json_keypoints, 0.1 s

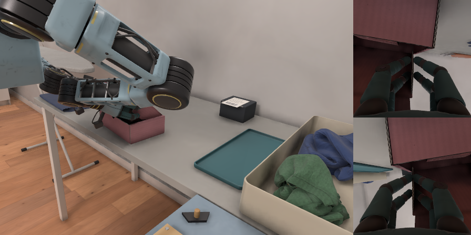R 405 -72 111, 90 -15 -40, 22 97 12, 0, tips 19 -5 131, 19 8 131, -19 8 130, -19 -5 131. L 424 108 111, 92 -3 -40, -2 99 -13, 4, tips 18 10 132, 19 -10 132, -19 -10 132, -19 10 131. Base. Camera -97 -676 404, 70 60 -38, 67 -74 5
{"right": {"points": [296.7, -53.4, 158.7, 403.0, -81.6, 109.7, 407.4, -62.2, 112.1], "thumb": [18.7, -4.6, 130.6], "index": [18.6, 7.7, 131.0], "middle": [-18.6, 7.7, 130.5], "ring": [-18.6, -4.9, 130.6]}, "left": {"points": [314.1, 112.3, 158.5, 424.0, 120.1, 109.4, 424.4, 96.6, 112.4], "thumb": [18.5, 9.9, 131.7], "index": [18.6, -10.1, 131.6], "middle": [-18.6, -9.5, 131.8], "ring": [-18.6, 10.2, 130.9]}, "base": [0.0, 0.0, 0.000]}

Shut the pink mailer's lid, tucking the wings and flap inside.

{"right": {"points": [296.5, -53.1, 158.6, 403.0, -81.2, 109.8, 407.4, -61.9, 112.4], "thumb": [18.7, 19.0, 115.9], "index": [18.6, -27.2, 105.1], "middle": [-18.6, -25.8, 105.8], "ring": [-18.6, 26.9, 107.7]}, "left": {"points": [314.3, 112.3, 158.4, 424.0, 130.4, 108.1, 424.8, 86.2, 113.7], "thumb": [18.5, 21.9, 130.7], "index": [18.6, -19.1, 130.6], "middle": [-18.6, -20.4, 130.9], "ring": [-18.6, 19.2, 130.9]}, "base": [0.1, -0.1, 0.000]}
